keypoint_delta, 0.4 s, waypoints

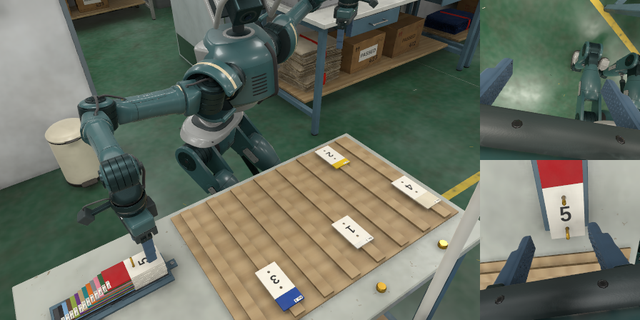R -250 648 510, -2 100 -1, -61 0 80, 66. L 356 556 1356, 1 100 0, -47 1 -88, 110. Base. Camera 1570, -4 63 77, 100 6 0

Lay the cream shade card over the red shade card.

R636498548519500519484500484 L500500500 B500500500
